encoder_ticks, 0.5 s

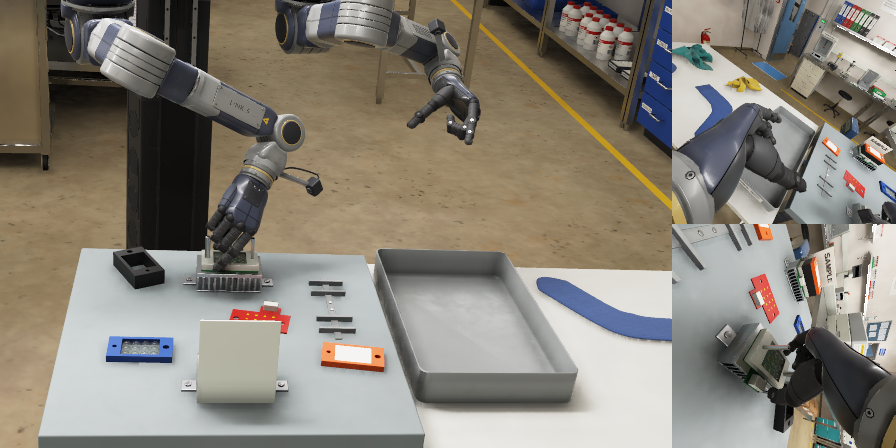R joints 1 96 -119 93 70 -102 105, 432 -101 55, -20 -49 -85, 93 -38 0, 39, tips 15 10 124, 15 84 125, 6 43 74, -10 40 66, -21 39 59. L joints -3 107 103 119 -49 -116 -57, 435 324 243, 43 -75 -51, -87 -50 0, 70, tips 15 11 123, 15 -104 124, 6 -44 75, -10 -40 68, -21 -38 62. Torso joints 587. Base. Camera 1785 -678 815, -78 46 -42, 47 88 10
2055,3135,695,3102,2847,885,3238,39,15,10,124,15,84,125,6,43,74,-10,40,66,-21,39,59,2009,3263,3224,3400,1492,732,1396,70,15,11,123,15,-104,124,6,-44,75,-10,-40,68,-21,-38,62,587,0,0,2048

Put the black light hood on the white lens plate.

2106,3214,745,3162,2888,880,3221,39,15,10,124,15,84,125,6,43,74,-10,40,66,-22,39,59,1892,3297,3199,3430,1399,784,1298,68,15,10,124,15,-103,125,6,-44,75,-10,-40,67,-21,-38,61,588,0,0,2048
